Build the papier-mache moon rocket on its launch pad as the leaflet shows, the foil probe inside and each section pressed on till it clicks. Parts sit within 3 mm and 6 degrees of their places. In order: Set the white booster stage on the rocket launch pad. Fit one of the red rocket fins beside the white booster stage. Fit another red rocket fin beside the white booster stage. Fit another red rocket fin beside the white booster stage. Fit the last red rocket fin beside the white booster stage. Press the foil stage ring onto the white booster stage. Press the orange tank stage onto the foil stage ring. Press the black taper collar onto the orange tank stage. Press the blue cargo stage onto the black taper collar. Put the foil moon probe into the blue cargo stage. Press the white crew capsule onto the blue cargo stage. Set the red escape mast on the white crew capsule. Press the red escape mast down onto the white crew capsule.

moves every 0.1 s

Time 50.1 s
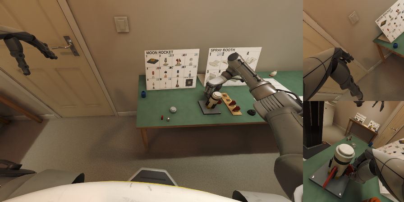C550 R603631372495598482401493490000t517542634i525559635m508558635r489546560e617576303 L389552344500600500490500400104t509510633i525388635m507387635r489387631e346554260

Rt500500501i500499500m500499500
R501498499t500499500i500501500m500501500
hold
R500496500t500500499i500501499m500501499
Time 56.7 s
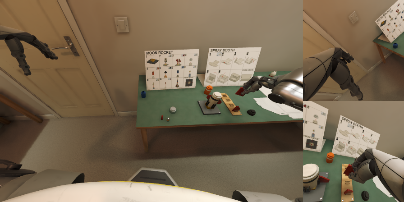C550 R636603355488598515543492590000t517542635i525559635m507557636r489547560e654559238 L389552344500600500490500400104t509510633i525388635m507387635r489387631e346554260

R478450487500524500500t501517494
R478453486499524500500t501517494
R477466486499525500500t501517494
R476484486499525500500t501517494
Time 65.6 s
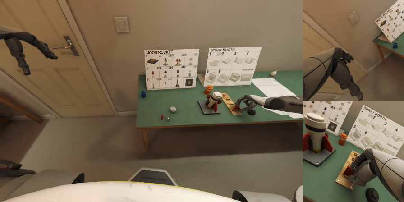C550 R648637350482598507496492600017t516534635i525567635m507567636r489544571e652538251 L389552344500600500490500400104t509510633i525388635m507387635r489387631e346554260

hold
hold
R500499499
Rt500502500m500499500
Rt501505500i500496500m500495500
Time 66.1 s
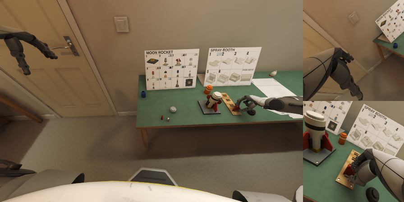C550 R649638350482598507497492600016t516535635i525567635m507567636r489544571e652538251 L389552344500600500490500400104t509510633i525388635m507387635r489387631e346554260

R499500499t501506500i500495500m500495500
Rt501506500i500495500m500494500
Rt501506500i500495500m500494500
Rt501505500i500495500m500494500
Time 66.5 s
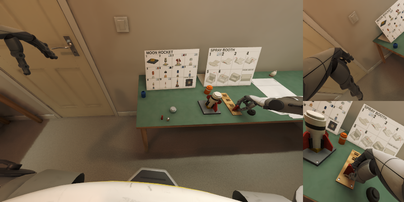C550 R648638350482598507497492600003t517541635i525561636m507560636r489544571e652538251 L389552344500600500490500400104t509510633i525388635m507387635r489387631e346554260

Rt500501500i500494500m500497500
Rt501506498i500498499m500497498
Rt502513495i499496497m500495496r500500497
Rt502520493i498494497m500492496
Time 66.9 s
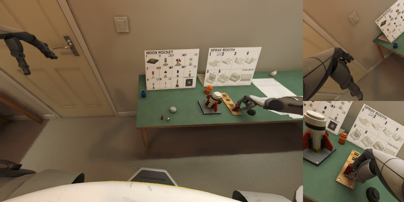C550 R648638350482598507497492600001t517542635i526560635m507559636r489544571e652538251 L389552344500600500490500400104t509510633i525388635m507387635r489387631e346554260

Rt502519493i498492497m499492496r500500497
Rt502518493m499491496r500500497
Rt502517493r500500497
Rt502517494r500500497
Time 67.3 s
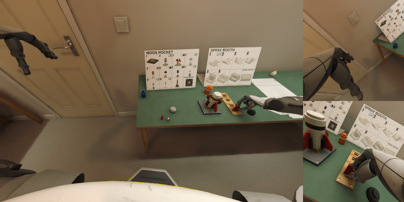C550 R648638350482598507497492600000t517543634i526560635m507559636r489544566e652538251 L389552344500600500490500400104t509510633i525388635m507387635r489387631e346554260

Rt502517494r500501497
Rt502517494r500501497
Rt502517494r500501497
Rt502517494r500501497
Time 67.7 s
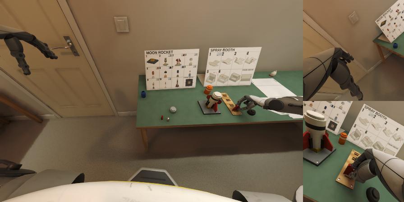C550 R648638350482598507497492600000t517543635i525560635m507558636r489545563e652538251 L389552344500600500490500400104t509510633i525388635m507387635r489387631e346554260

Rt502517494
Rt502518494r500501499
R499499500t502518494
Rt502517493
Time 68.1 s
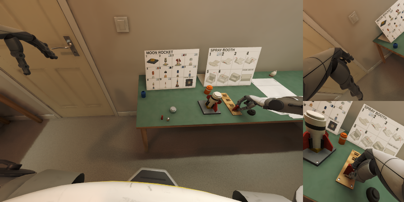C550 R648638350482598507497492600000t517543635i525560635m507559636r489546561e652538251 L389552344500600500490500400104t509510633i525388635m507387635r489387631e346554260

Rt502517493
Rt502517493
R500496499t502517494
R500488499t502517494
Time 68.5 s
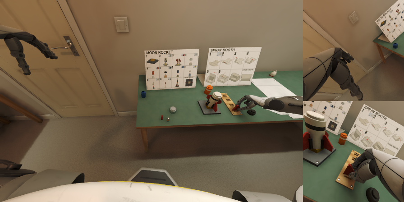C550 R648637350482598507497492600000t517543634i525560635m507558636r489546561e652538251 L389552344500600500490500400104t509510633i525388635m507387635r489387631e346554260

R499478499t502517494
R499466499t502518494
R499458498500499500500t502517494
R497456497500497500500t502517494
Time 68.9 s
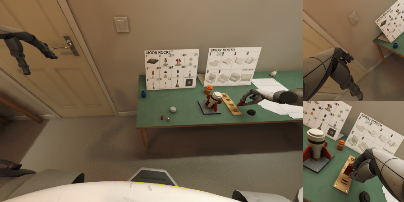C550 R648625350482598507496492600000t517543635i526560635m507558636r489546561e652533246 L389552344500600500490500400104t509510633i525388635m507387635r489387631e346554260

R495461496499493500500t502517493
R489470492499484500500t502517493
R482478489499476500500t502517493
R477483486500471501500t502517494
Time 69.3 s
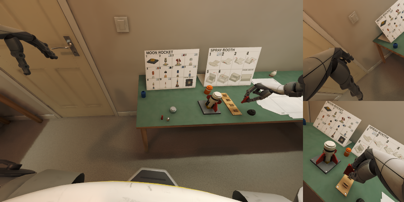C550 R643611346482598502471493595000t517543634i526560635m507558636r489546561e652529242 L389552344500600500490500400104t509510633i525388635m507387635r489387631e346554260

R476486485500468501500t502517494
R475487484499467501500t502517494
R475487484499467501500t502517494e499503516
R475487484499467501500t502517494e498502517
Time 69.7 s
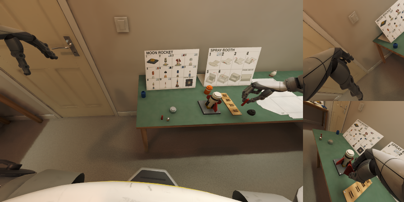C550 R632606339483598494430493572000t517543635i526560635m507558636r489546561e652530245 L389552344500600500490500400104t509510633i525388635m507387635r489387631e346554260

R475487485499467501500t502517494
R475488484499467501500t502517494
R475487484499467501500t502517494
R475488485499467500500t502517494
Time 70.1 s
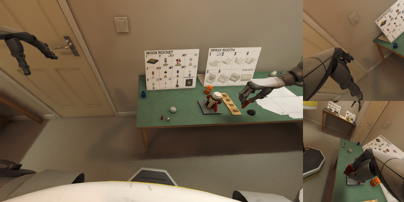C550 R622600333488598487405493532000t517543635i526560635m507558636r489546561e651531250 L389552344500600500490500400104t509510633i525388635m507387635r489387631e346554260

R475490488499467500500t502517494
R475494496499467500500t502517494e492508534
R475498505499467500500t502517494e488510544
R474503513499468500500t502517494
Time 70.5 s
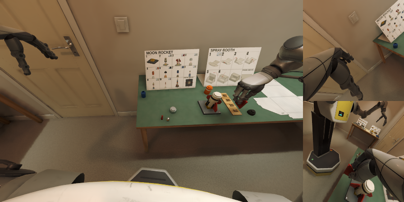C550 R612598332496598483401493484000t517543635i526560635m507558636r489546561e648534263 L389552344500600500490500400104t509510633i525388635m507387635r489387631e346554260

R475506517499468500500t502517494
R475507519499467500500t502517494
R474507519499467500500t502517494
R474507519499468500500t502517494e469514550
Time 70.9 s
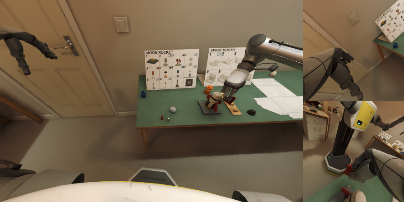C550 R604601339503598482416492446000t517543635i526560635m507558636r489546561e640541283 L389552344500600500490500400104t509510633i525388635m507387635r489387631e346554260

R475507518500468499500t502517494e468510544
R475507518500467499500t502517493e464501543
R475507518500467499500t502517493e461491540
R475506518500468500500t502517494e459485537
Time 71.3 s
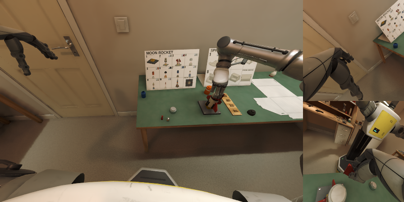C550 R592605349512598485455492411000t517543634i526560635m507558636r489546561e626541300 L389552344500600500490500400104t509510633i525388635m507387635r489387631e346554260

R475506517500468500500t502517494e458483533
R477507516501469499500t502517494e457482531
R482509515501473499500t502517494e460483525
R493513511501480500500t502517494e471490517
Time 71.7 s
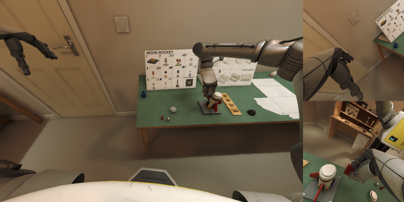C550 R584608356517598491496492400000t517543635i526560635m507558636r489546561e610533312 L390552344500600500490500400104t509510633i525388635m507387635r489387631e347554260

R502517506501488500500t502517494e482496510
R511521502501495500500t502517494e491503506
R514522500t502517494e497508503
R512518499t502517494e500511502
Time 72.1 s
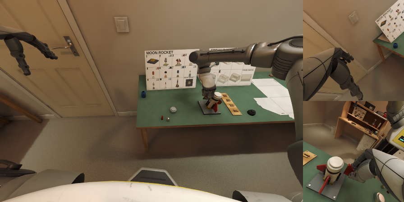C550 R588617357518598493503492400000t517543635i526560635m507558636r489546561e605534315 L390552344500600500490500400104t509510633i525388635m507387635r489387631e346554260

R508511499t502517494
R504505499t502517494
Rt502517494
Rt502517494
R501499499500499500500t502517493
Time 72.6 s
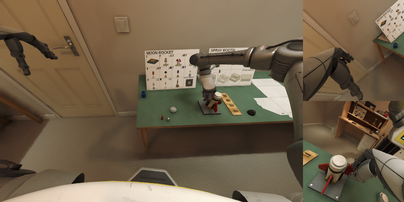C550 R590620357518598493503493400000t517543635i526560635m507558636r489546561e606536315 L390552344500600500490500400104t509510633i525388635m507387635r489387631e347555260

Rt502517493
R501499499500500500500t502517494
R501500498500499500500t502517494
R502501498500495500500t502517494
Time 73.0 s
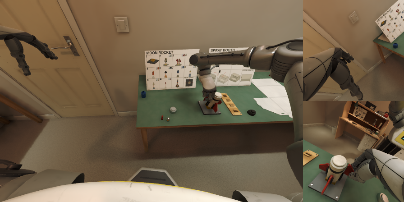C550 R590620358518598493503492400000t517543634i526560635m507558636r489546561e606536315 L390552344500600500490500400104t509510633i525388635m507387635r489387631e347555260

R503503498499493500500t502517494
R502504499t502517494
R501504499500498499500t502517494
R501504499t502517494
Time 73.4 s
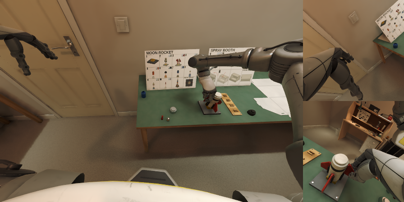C550 R590621357519598493511491401000t517543635i526560635m507558636r489546561e605537315 L390552344500600500490500400104t509510633i525388635m507387635r489387631e347555260

R501504499t502517494
R501504499t502517494
R500503499t502517494
R500502499t502517494
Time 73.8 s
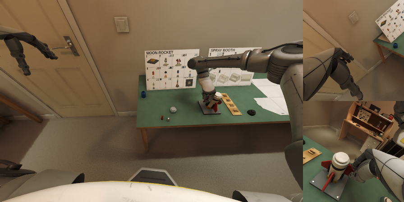C550 R590623357519598494511491401000t517543635i526560635m507558636r489546561e605538316 L390552344500600500490500400104t509510633i525388635m507387635r489387631e347555260

Rt502517494
Rt502517494
Rt502517494
Rt502517494
Rt502517494
R502499499t502517493
Rt502517493
